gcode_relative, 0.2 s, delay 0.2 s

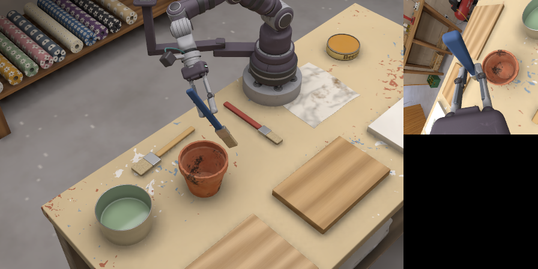R 339 -169 239, 73 32 -61, 1 -89 -45, 16. Camera 1229 -109 1102, -68 -6 -73, -5 100 -3

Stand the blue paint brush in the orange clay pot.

G91 G1 X5.5 Y-2.0 Z2.3 A-6.7 B-1.6 C3.9 S0.2
